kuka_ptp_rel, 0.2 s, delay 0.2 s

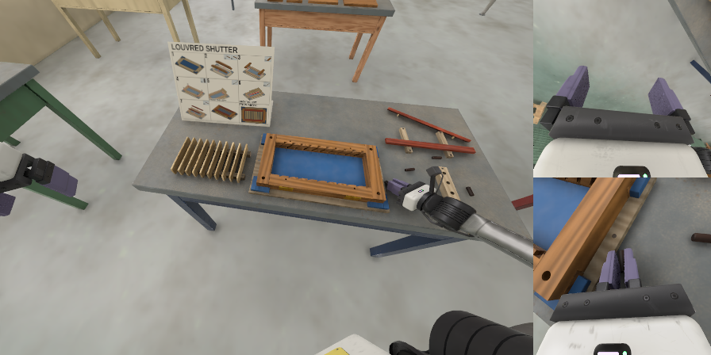R joints 104 116 -137 115 -152 4 41, 339 -567 10, 87 6 -50, 6 -100 0, 11. L joints 117 56 -103 101 107 -97 45, 501 323 290, 0 0 -100, 0 -100 0, 94. Torso joints 307. Base. Head -21 60. Camera 222 -24 588, 47 -18 -87, -36 -93 0

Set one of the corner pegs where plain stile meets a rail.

R: PTP_REL {A1 -9.53, A2 -1.09, A3 11.88, A4 4.78, A5 11.46, A6 4.37, A7 -4.89}
R: GRIP(7.4)
L: PTP_REL {A1 0.01, A2 0.02, A3 -0.01, A4 -0.06, A5 -0.03, A6 -0.03, A7 -0.08}
